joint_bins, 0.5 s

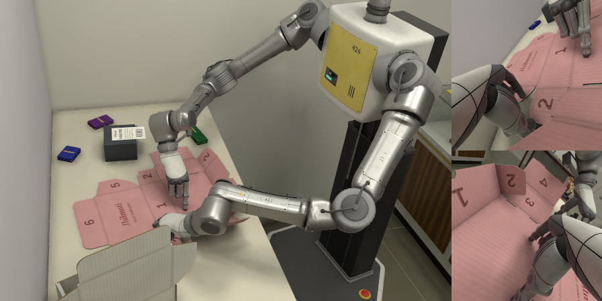R joints 43 27 -45 84 74 -67 -44, 637 -54 14, 1 1 -100, 3 100 1, 74, tips 9 -12 132, 16 110 135, 7 47 80, -11 44 71. L joints 41 32 -44 78 63 -45 -18, 734 131 14, 10 -12 -99, -61 78 -15, 26, tips 15 -23 123, 17 -82 124, 7 -47 80, -11 -44 72. Torso joints 775. Base. Camera 1066 1034 1037, -39 -72 -58, -90 43 7

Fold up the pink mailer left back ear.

128 128 128 127 129 128 127 132 128 128 128 128 128 128 128 128 128 128 128 128 126 118 133 148 106 134 152 57 128 128 128 128 128 128 128 128 128 128 128 128 128 128 128 128
